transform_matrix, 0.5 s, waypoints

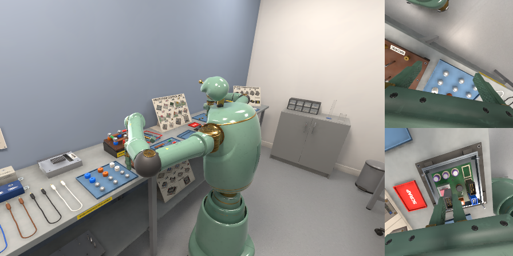R 327 -575 121, 1 0 -100, -95 32 -1, 15. L 433 331 123, 0 0 -100, -1 100 0, 110. Base. Camera -80 966 627, 32 -87 -37, -93 -37 7
right matrix: -0.324 -0.946 0.009 0.327 -0.946 0.324 -0.004 -0.575 0.001 -0.010 -1.000 0.121; gripper: 0.015
left matrix: -1.000 -0.006 0.005 0.433 -0.006 1.000 -0.001 0.331 -0.005 -0.001 -1.000 0.123; gripper: 0.110
base: 0.000 0.000 0.000

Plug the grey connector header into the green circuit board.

right matrix: -0.273 -0.962 0.010 0.264 -0.962 0.273 0.005 -0.589 -0.007 -0.008 -1.000 0.095; gripper: 0.000
